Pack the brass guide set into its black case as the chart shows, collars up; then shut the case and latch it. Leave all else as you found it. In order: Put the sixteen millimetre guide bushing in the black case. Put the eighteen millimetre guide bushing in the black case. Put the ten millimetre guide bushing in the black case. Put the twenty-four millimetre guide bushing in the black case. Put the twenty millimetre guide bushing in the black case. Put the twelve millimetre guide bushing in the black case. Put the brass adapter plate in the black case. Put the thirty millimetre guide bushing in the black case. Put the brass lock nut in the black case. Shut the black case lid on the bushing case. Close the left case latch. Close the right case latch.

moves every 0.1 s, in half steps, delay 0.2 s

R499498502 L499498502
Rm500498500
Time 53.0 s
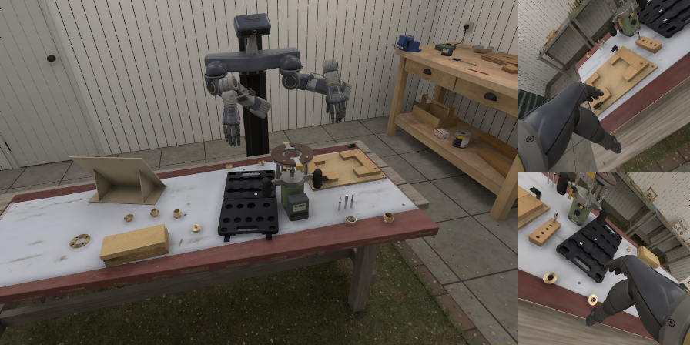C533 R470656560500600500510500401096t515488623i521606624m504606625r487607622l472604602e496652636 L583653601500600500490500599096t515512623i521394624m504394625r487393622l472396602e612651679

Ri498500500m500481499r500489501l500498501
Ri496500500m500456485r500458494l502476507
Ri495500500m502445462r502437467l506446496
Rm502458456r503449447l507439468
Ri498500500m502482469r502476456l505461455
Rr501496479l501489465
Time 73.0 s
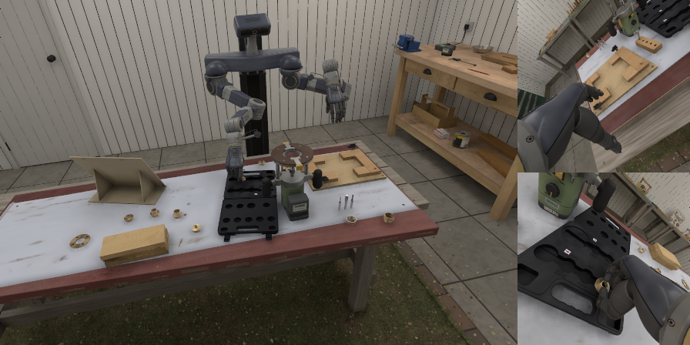C533 R474690524504600494500494400003t517536606i518562608m506544563r490542556l478542551e490650627 L583653601500600500490500599096t515512623i521394624m504394625r487393622l472396602e613651679

R501468511t500491501i499508500m500499503r500499502l500499501
R518460541499496502500t499489501i498508500m500500506r500497503l500498505e528488528
R536460573500494503500t500490500i499506500m500499507r500499506l500499504e547492556
R551470599500492503500m500500506l501498504e554506580
R557484611500492503500i500501500m500500505r500499503l501499504e552512594
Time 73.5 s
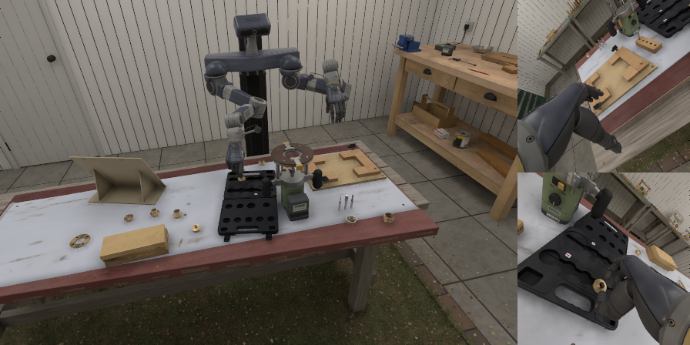C533 R476684527504600494501494400016t517526607i517570608m506544566r490541558l478541552e493648630 L583654601500600500490500599096t515512623i521394624m504394625r487393622l472396602e613651679

R555494610502490504500t500499500r500500502l501499504
R550500600502490504500m500500502r500500502
R539510576m500500501r500500502l500500502
R525520551r500500502
R511516524
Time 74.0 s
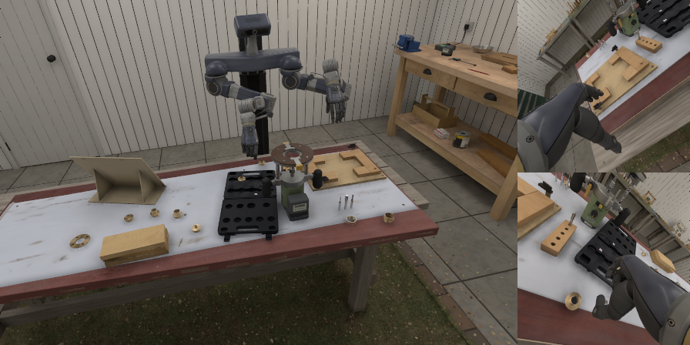C533 R491679554501600494509494401023t517520607i517573608m506544573r490540563l479539558e505652654 L583653602500600500490500599096t515512623i521394624m504394625r487393622l472396602e613651679

R501506508r500501501
hold
hold
R504516501502498501500t500504500i500496500
R510534500t500505500i500495500e498510506
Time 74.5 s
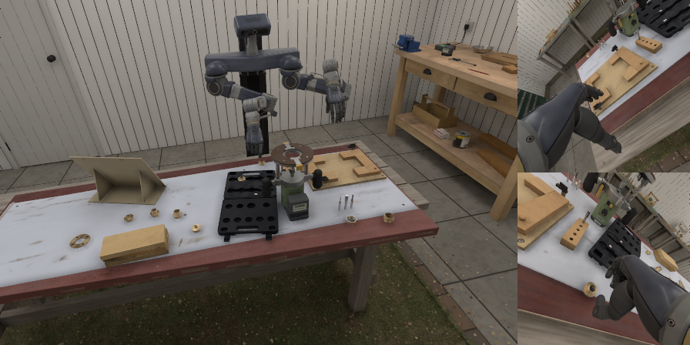C533 R494682561501600494509494401023t517520607i517573608m506544574r491540566l479539560e506655661 L583653601500600500490500599096t515512623i521394624m504394625r487393622l472396602e613651679

R508540499
R506534499t500503500i500497500
R500526500i500498500
R499520502i500499500
Rt500500499i500497499l500500499
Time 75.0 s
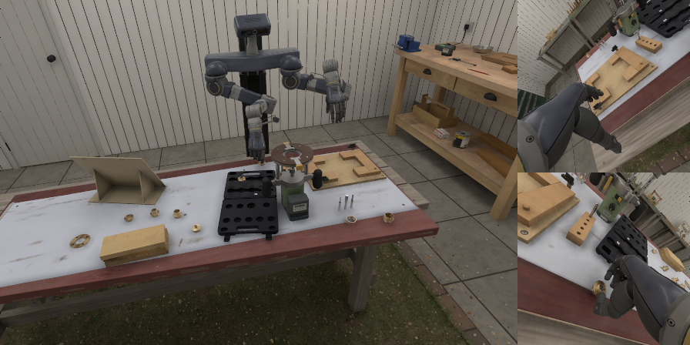C533 R496691561500600495510495401015t517526607i517568608m506544574r491540566l479539560e505659663 L583653601500600500490500599096t515512623i521394624m504394625r487393622l472396602e613651679

R499502502t500501500i500499500l501500500
Rt501502499i501497499l500500499
Rt501500500i500501500l500500501
hold
Rt500503499i500497499l500500499
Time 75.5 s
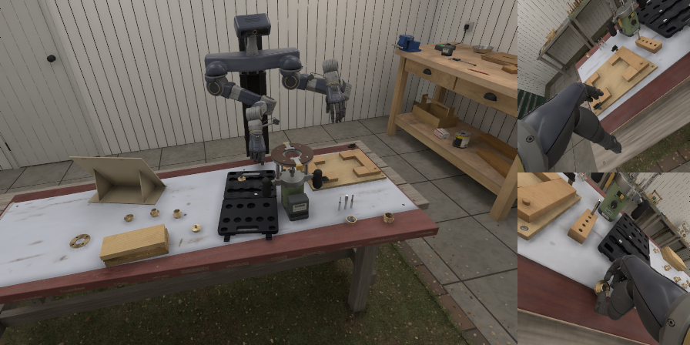C533 R496693561500600495510495401013t517527606i518566607m506544574r491541566l479539559e504660663 L583653601500600500490500599096t515512623i521394624m504394625r487393622l472396602e613651679

Rt500507498i501493498m500500497r499500497l501500497
Rt500509497i501491497
Rm500500497r500500497l501501497
Rt501509498i502491496m500500497r500500497
Ri502490496m500500497l500500498
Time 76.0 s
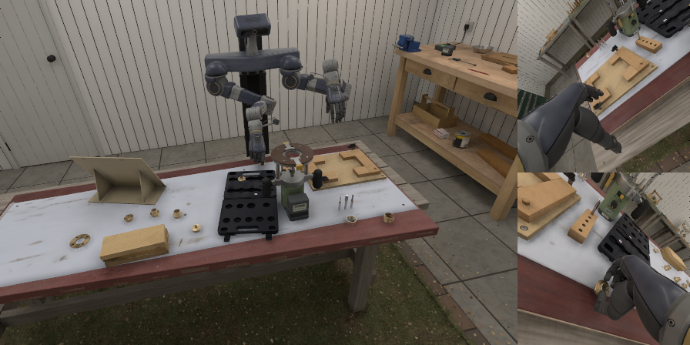C533 R496693561500600495510495401011t518529606i517565608m506544571r490540563l479539557e504660663 L583653601500600500490500599096t515512623i521394624m504394625r487393622l472396602e613651679

Rm500500497r500500497l500500498
Rm500500497l500500498
Rt500509497m500500497r500501497l500501498
hold
Rm500500497r500501498l500501498
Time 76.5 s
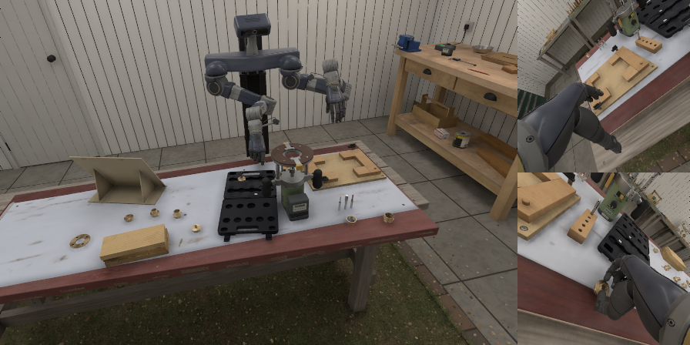C533 R496692561500600495510495401011t518529606i518565608m506544567r490540559l479540554e504660663 L583653601500600500490500599096t515512623i521394624m504394625r487393622l472396602e613651679

hold
Rt500508497i501490495m500501498r500501498
hold
hold
Rt500504499i501495498
Rt501500500i501500500m500499500r500500501
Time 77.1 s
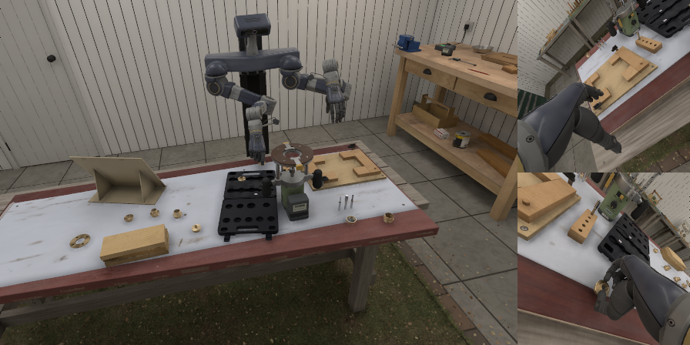C533 R496692561500600495510495401011t518529606i517565608m506545563r490542556l478541551e504660663 L583653601500600500490500599096t515512623i521394624m504394625r487393622l472396602e613651679

Rt500498500i500502500
Rt500497500
Ri499502500
hold
hold
hold
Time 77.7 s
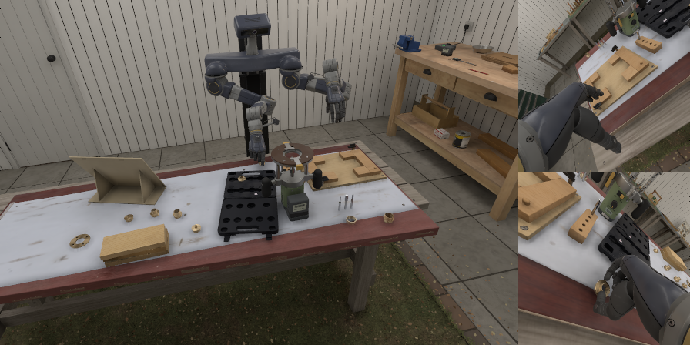C533 R496693561500600495510495401014t518526606i517567608m506544563r490542557l478541551e504660663 L583653601500600500490500599096t515512623i521394624m504394625r487393622l472396602e613651679

R497496500
R497492500
Rt499501500m500500503r500499502l500499501
Rm500500506r500499504l501498503
R497500503i500500499m500499507l500499505
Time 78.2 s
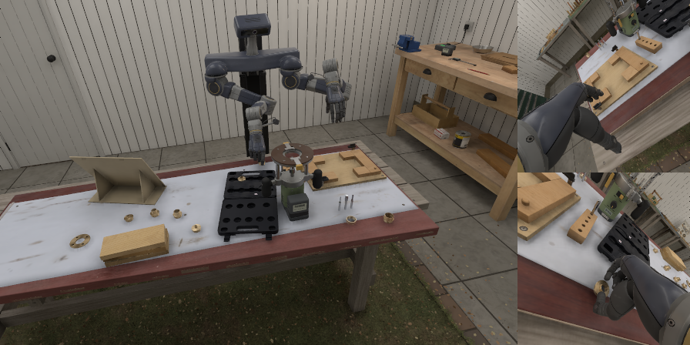C533 R496692561500600495510495401015t518526606i517568608m506544563r490542557l478541551e504659663 L583653601500600500490500599096t515512623i521394624m504394625r487393622l472396602e613651679

R499502502m500500506
R499502502m500500505r500500502l500500502
Rm500501504l500500502
Rt500499500r500500502
Rr500500502
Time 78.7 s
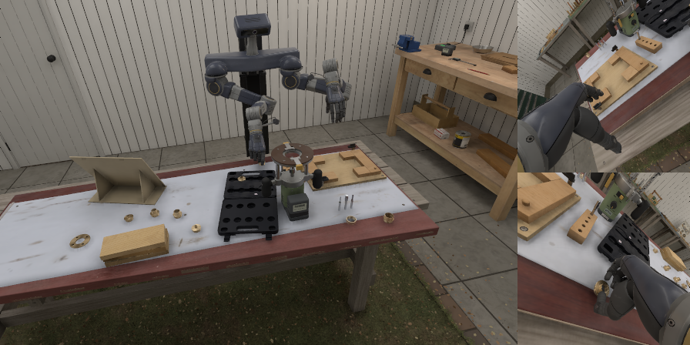C533 R496692561500600495510495401014t517527606i517568608m506543572r490541561l478540556e504660663 L583653601500600500490500599096t515512623i521394624m504394625r487393622l472396602e613651679

Rt500504500i500496500r500499504l501500502
Ri501495500
hold
Rt500499500i500499499
Rt501502499i501496498m500500499r500500498l500500499
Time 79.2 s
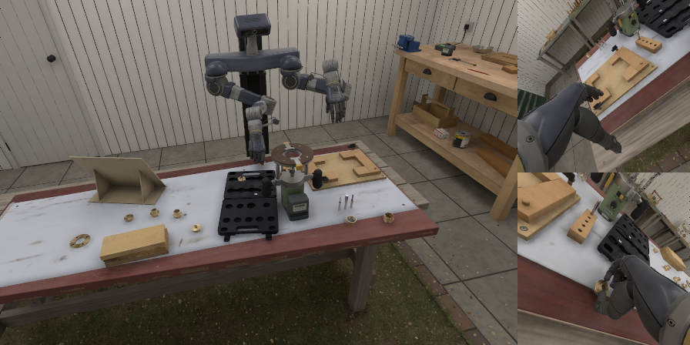C533 R496692561500600495510495401011t517529606i517566608m507544574r491540566l479539559e504660663 L583653601500600500490500599096t515512623i521394624m504394625r487393622l472396602e613651679

Rt501503498m500500497r500500497l500500497
Rt500503500i500496501m500500501r499500500l500500501
Rt500499501i499501501
Rt500502500i500498500m500500501r500501500l500500501
Rt501506498i501495497m500500497r500500497l500500497
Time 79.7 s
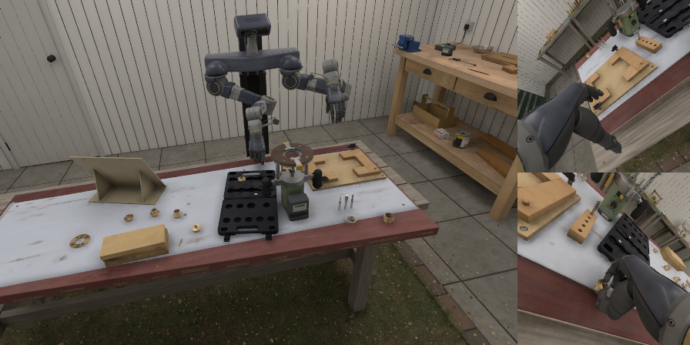C533 R496692561500600495510495401006t518531605i518561607m507544572r490540564l479539558e504660663 L583653601500600500490500599096t515512623i521394624m504394625r487393622l472396602e613651679

Rt501507497i502493496l501500497
Rt501508497i502492496m500500497r500500497
Rt500507497i501493497m500500497r500500497l501501498
Rt500504499i500496499m500500497l501500498
Rt500503499m500500497r500500497l500500498
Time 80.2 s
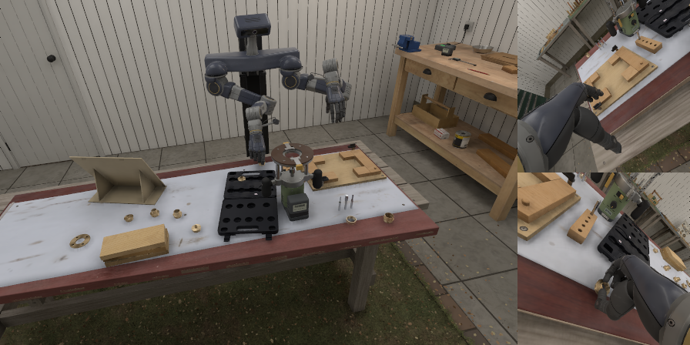C533 R496692561500600495510495401005t518532606i519561607m507544571r490540563l479539557e504660663 L583653601500600500490500599096t515512623i521394624m504394625r487393622l472396602e613651679

R499496502m500500497r500501497l500500498
R499482502m500500497l500500498
R496464499
R484444485m500501498r500501499l500501499
R467436465500502497500e503450446
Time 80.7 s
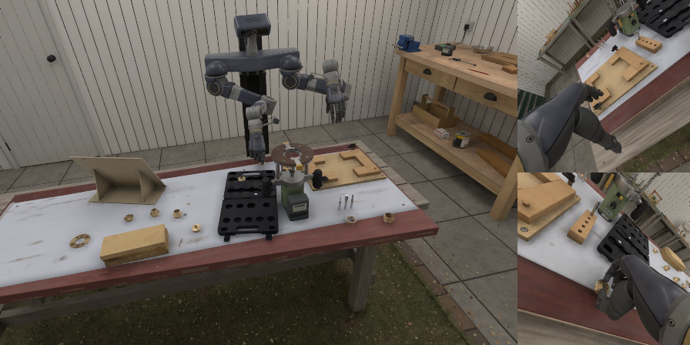C533 R496691561500600495510495401005t518532606i518561608m507544566r490541558l479540553e505659663 L583654601500600500490500599096t515512623i521394624m504394625r487393622l472396602e613651679

R444450439502504488500
R425474418501506483500r499501499l500501499
R415490408500508482500t500504498m500500499
R418494407500508484500i501495497
R423496414498508483500t500505498i501494497r500501499e442470406
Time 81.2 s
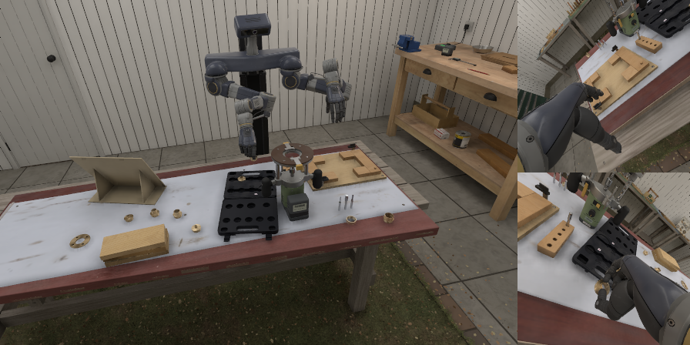C533 R486679548507600496507495400006t518532606i518561608m507545564r490542557l478541552e503648646 L583653601500600500490500599096t515512623i521394624m504394625r487393622l472396602e613651679

R430498425500510482500t500506497i501493496
R447504441t500507497i501492496
R464510458498502496500t501508496
R482508480t501509496i502491495
Rt501507497i502492496m500500499l500500499
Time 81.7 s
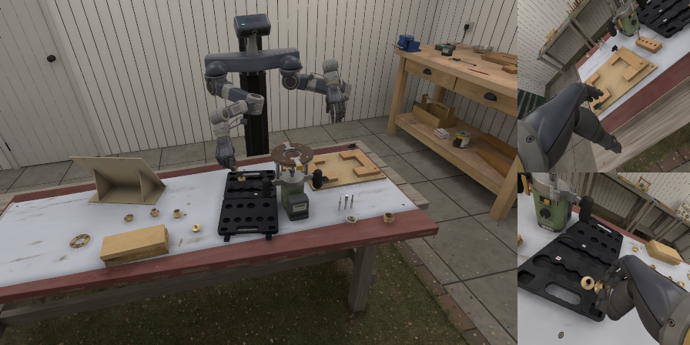C533 R467678526520598496499496400006t518532606i518561607m507545563r490543556l478542551e487642623 L583653601500600500490500599096t515512623i521394624m504394625r487393622l472396602e613651679

Rt500504498i501495497
R499498502t500503499i500496498
Rm500500501l501500500
R497502500l501500501
R499518502499500507500
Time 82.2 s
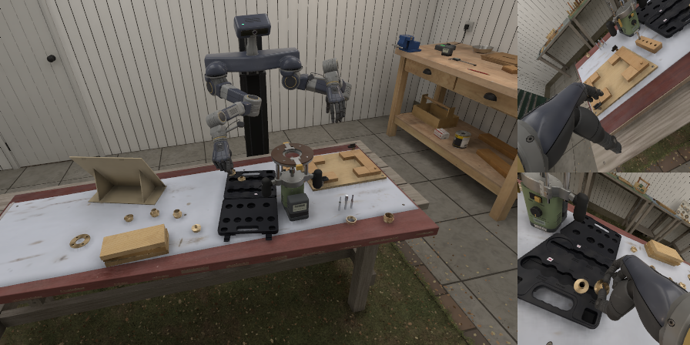C533 R465679523521598495499495400006t518532606i518561607m507545562r490543556l478542551e485642620 L583653602500600500490500599096t515512623i521394624m504394625r487393622l472396602e613651679

R500532503500500513500
R502530501500500510500
R499522502
R496512502
R495506503
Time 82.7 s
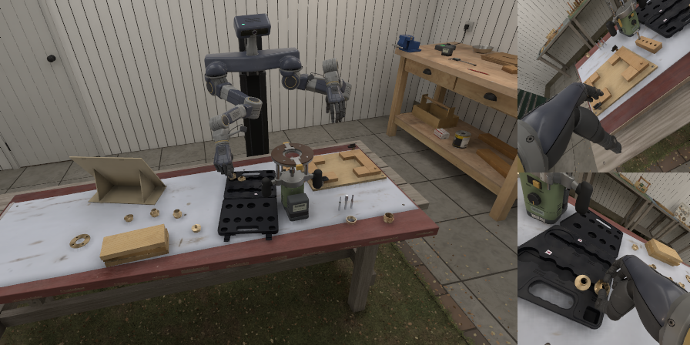C533 R465685523515599495500495400006t518532607i518561607m507545563r490543556l478542551e486646622 L583653601500600500490500599096t515512623i521394624m504394625r487393622l472396602e613651679

R493502502
R493502502499500504500
R499504502500500516500e505504507
R504506501501500527500
R507508501499500527500
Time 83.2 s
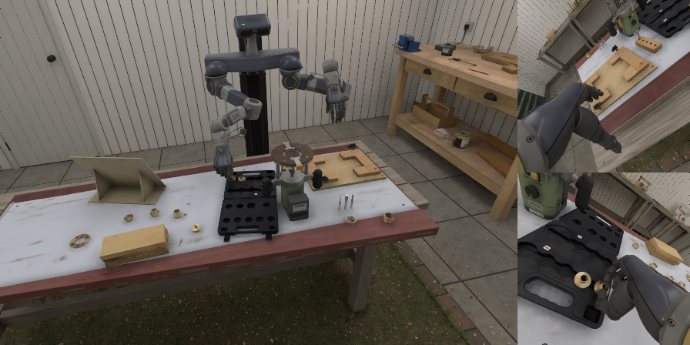C533 R464687523511599495500495400006t518532607i518561607m507545563r490543556l478542551e486648623 L583653601500600500490500599096t515512623i521394624m504394625r487393622l472396602e613651679

R506512502499500520500
R502508501500500510500
R499502502
Rt500504498i501495497
R499502502500500500500t500505498i501494497
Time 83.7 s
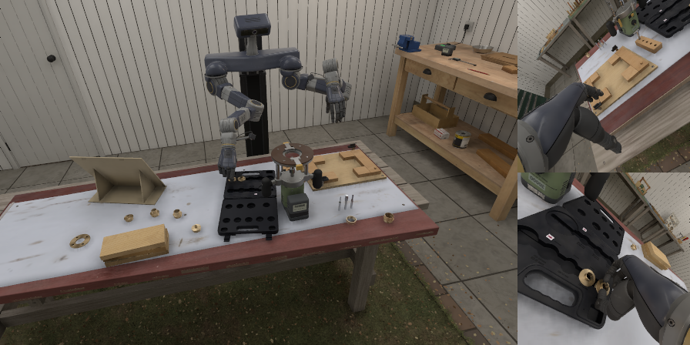C533 R465689523494600495501495400006t518532606i518561607m507545563r490543556l478542551e487651625 L583653602500600500490500599096t515512623i521394624m504394625r487393622l472396602e613651679

Ri501495497
Rt500502499i500498499
R499500502t500499500i500501500
Rt500497500i500502500
R499494502t500496501i499504500
R499474502t500495502i499505500
R495448503t500496500i499505500m500499505r500498503l500499501
R477418512m500500506r500497504l501498505e503458490
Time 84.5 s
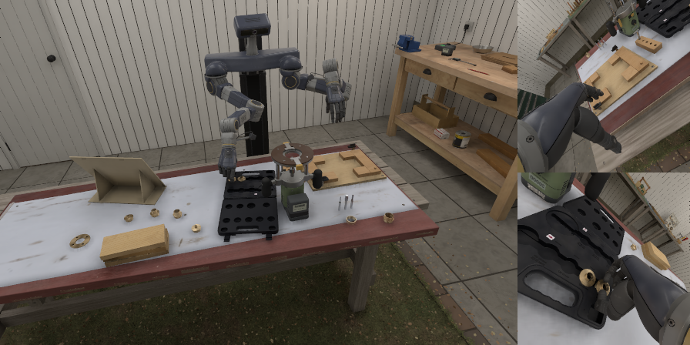C533 R465689523494600495501495400010t517530606i518563607m507545563r490543556l478542551e487651625 L583654601500600500490500599096t515512623i521394624m504394625r487393622l472396602e613651679

R453404526500504500500m500500506r500498507l500499504e505450491
R420428541501518498500m500500506l500499503e501468493
R392466554504530495500r500500504l500500502e495490493
R377490559504532495500e489498488
R373498561502530494500m500500501r500500502l500500502e484500485
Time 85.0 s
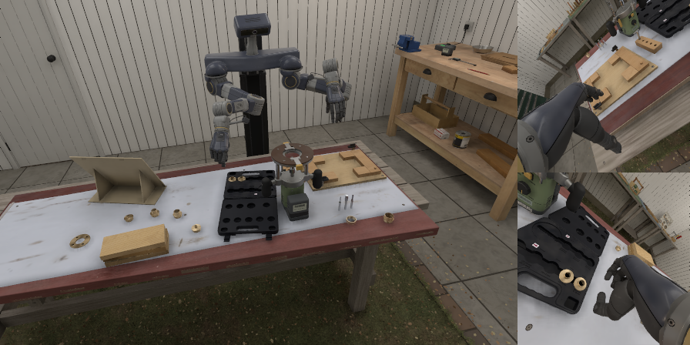C533 R455670528494600495495495400016t517526606i517568607m507544571r490540563l478540556e488642624 L583653602500600500490500599096t515512623i521394624m504394625r487393622l472396602e613651679

R373500561502530494500r500500502e476500478
R375500561503530497500l500500502e472496474
R377502559503532497500m500500501l501500501
R384506557504532495500
R407518545503522497500l501499501
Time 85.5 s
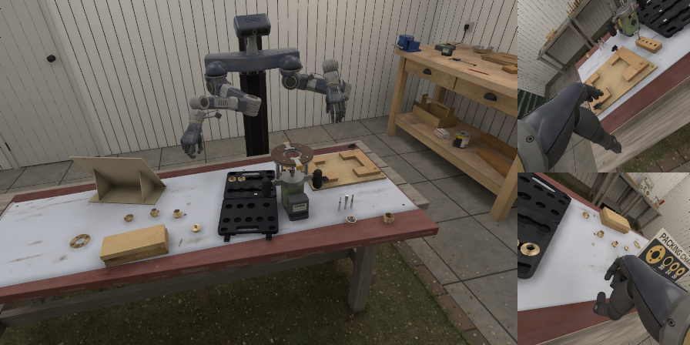C533 R419669546498600499463498407016t517526606i517568607m507544574r490540566l478540559e482642618 L583653601500600500490500599096t515512623i521394624m504394625r487393622l472396602e613651679

R435530532
R468524518e489504494
Re498496499
hold
hold
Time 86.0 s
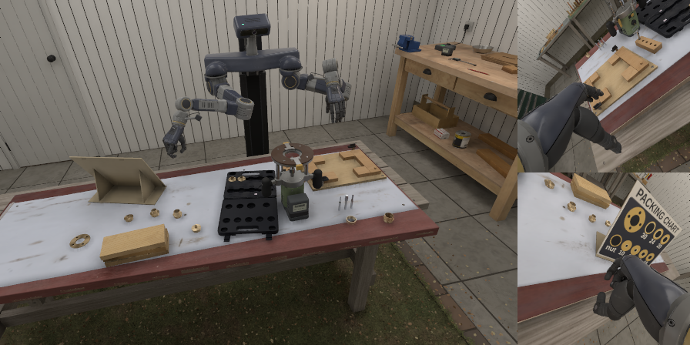C533 R401674555500600500451500413016t517526606i517568607m507544574r490540566l479539560e476643614 L583653601500600500490500599096t515512623i521394624m504394625r487393622l472396602e613651679

hold
hold
B501498502
B502493510
B505485521
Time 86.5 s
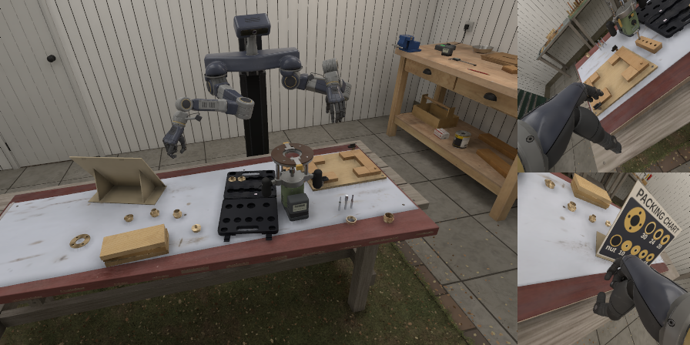C533 R401674554500600500452500412016t517526606i517568607m507544574r490540566l479539560e476643614 L583653602500600500490500599096t515512623i521394624m504394625r487393622l472396602e612651679

B508477532
B511470541
B513463550
R497500500 B515458558
B517453565
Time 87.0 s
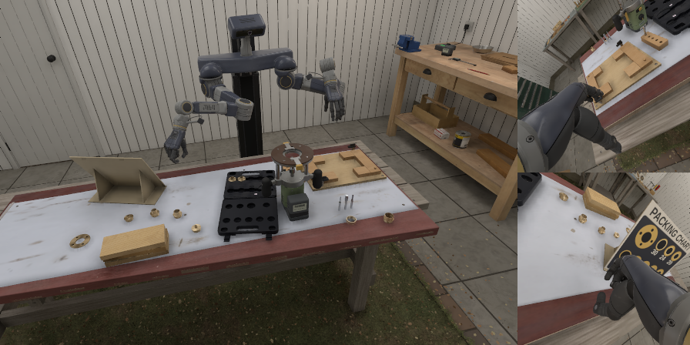C533 R407674541500600500462500408016t517526606i517568607m507544574r490540566l479539560e475643609 L582653607500600500479500598096t515512623i521394624m504394625r487393622l472396602e605651686

B520450571
B521447575
B522445578
B522443579
B522444579
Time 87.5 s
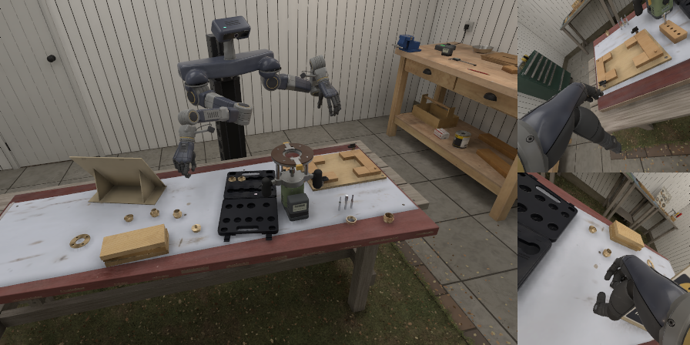C533 R429674508500600500490500401016t517526606i517568607m507544574r490540566l479539560e475643592 L578653622500600500452500587096t515512623i521394624m504394625r487393622l472396602e575651706

B521446576
B520448573
B519451568
B517456562
B514461554
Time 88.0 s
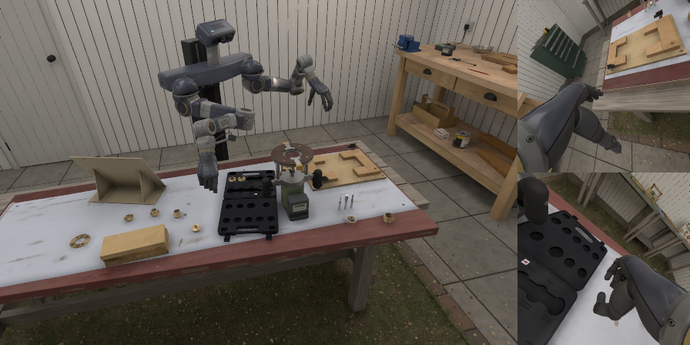C533 R456674485500600500516500401016t517526606i517568607m507544574r490540566l479539560e479643579 L571653634500600500431500572096t515512623i521394624m504394625r487393622l472396602e549651713

B512467546
B509474537
B506482526
B503489515
hold
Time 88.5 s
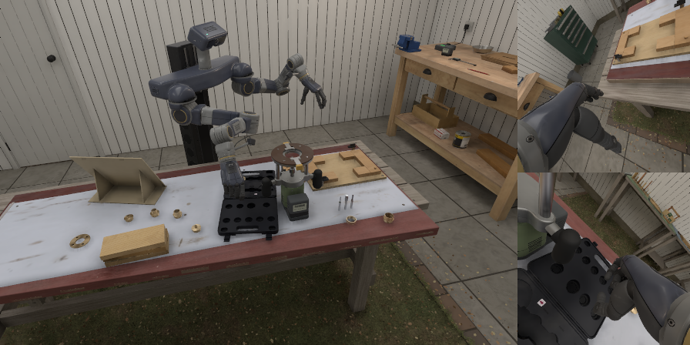C533 R478674474500600500533500406016t517526606i517568607m507544574r490540566l479539560e484643570 L564653641500600500419500559096t515512623i521394624m504394625r487393622l472396602e527651715

hold
hold
hold
hold
hold
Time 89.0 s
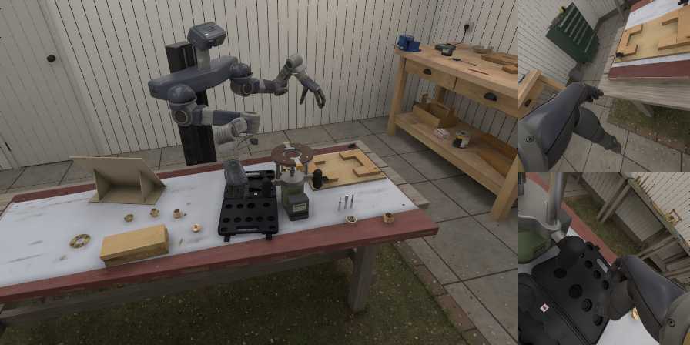C533 R480674473500600500535500406016t517526606i517568607m507544574r490540566l479539560e485643569 L564653642500600500418500557096t515512623i521394624m504394625r487393622l472396602e524651715

hold
hold
R466502485498504499500t499495500i499505500
R432506470498510499500
R405510459496514499500
R393510451494516498500e486500442
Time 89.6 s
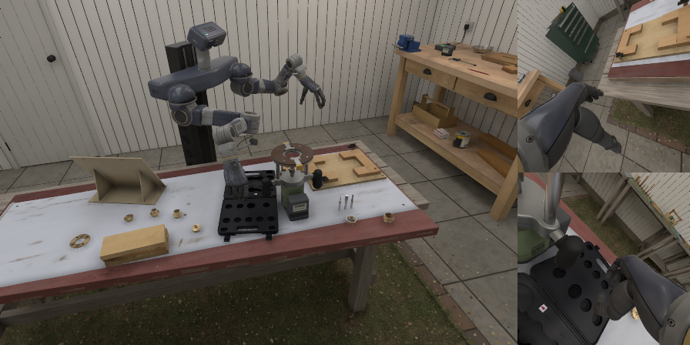C533 R476675471500600499533499405019t517523606i517571608m507544574r490540566l479539560e484643565 L564654642500600500418500557096t515512623i521394624m504394625r487393622l472396602e524651715

R387510449496518499500e480496432
R387510452496518499500e474502430
R395512455494518498500e472506436
R405514459494518498500e473510447
R430520469497512500500e478512461
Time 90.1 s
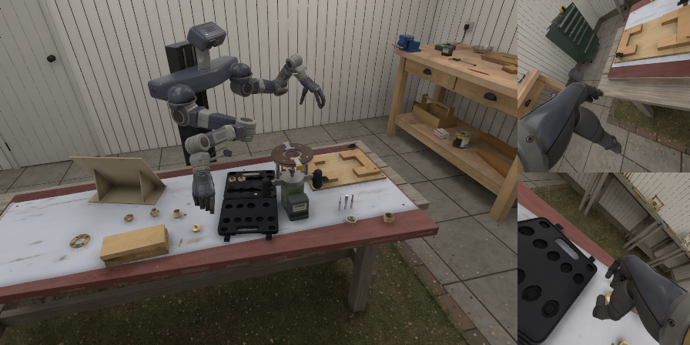C533 R450677459501600496519496402023t516521606i516573608m507544574r490540566l479539560e479643551 L564653642500600500418500557096t515512623i521394624m504394625r487393622l472396602e524651715

R455526482
R479518491
hold
hold
hold
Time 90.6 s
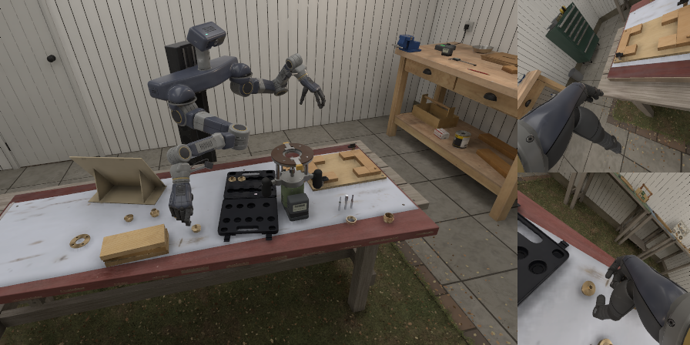C533 R434682452501600493510493401023t516521606i516573608m507544574r490540566l479539560e474646540 L564653642500600500418500557096t515512623i521394624m504394625r487393622l472396602e524651715

hold
R506518502t501504500i501496500
R514536501t501505500i501495500
R514540501i501495500
R512534502498500499500i500495500
R504526501t500502500i500496500
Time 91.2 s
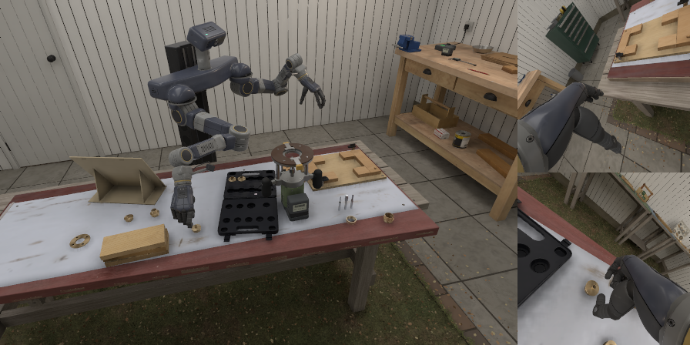C533 R436687452501600493511493401017t517524606i517569608m507544574r490540566l479539560e474650543 L564653642500600500418500557096t515512623i521394624m504394625r487393622l472396602e524651715

R500520500i500497500
R497512500t500503500e502498501
Rt500501500e503496503
Rt500501500i501497499m500500499r500500499l500500499
Rt500504499i501493497m500500497r500500497l500500498
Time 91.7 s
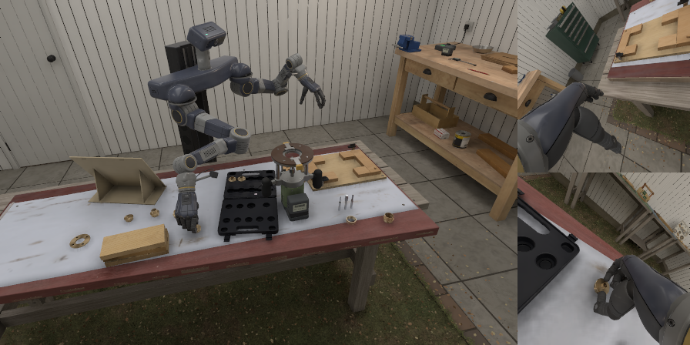C533 R437692452501600492510492401012t517528605i518565608m507544574r490540566l479539560e474652544 L564653642500600500418500557096t515512623i521394624m504394625r487393622l472396602e524651715

Rt501508498i502490496l501500497
R500502500500500500500m500500497r500500497
Rt501506499i501493498m500500497r500500497l501501497
Rt500505499m500500497r500500497
Ri501494498m500500497r500500497l500500498
